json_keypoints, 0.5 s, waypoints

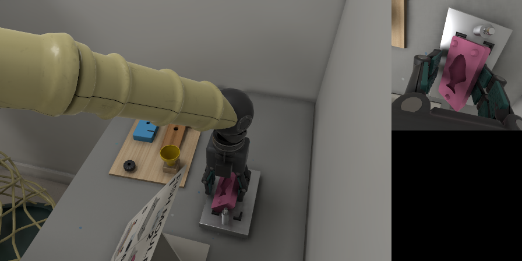R 858 -219 51, 1 0 -100, 94 -34 1, 61. Camera 772 -684 711, 3 70 -71, 100 -7 -2
{"arm": {"points": [857.6, -218.8, 171.0, 820.0, -205.0, 50.8, 896.5, -232.9, 51.2]}}

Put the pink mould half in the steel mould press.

{"arm": {"points": [864.8, -225.3, 166.1, 825.0, -210.8, 45.9, 905.9, -239.7, 46.4]}}
